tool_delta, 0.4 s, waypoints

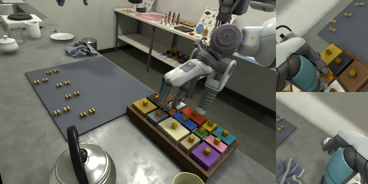R -342 177 1085, 0 100 0, -76 0 -64, 119, tips 21 -14 152, 30 130 154, 6 130 155. L 148 360 471, -4 100 -3, 91 5 41, 8, tips 21 -42 153, 34 -70 155, 9 -71 155. Base. Camera 1339, 6 56 82, 99 -10 0

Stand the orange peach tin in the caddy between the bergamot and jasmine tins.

R500500500t500500500 L500500491500500500517t500508500i500487500m500489500 B500500500
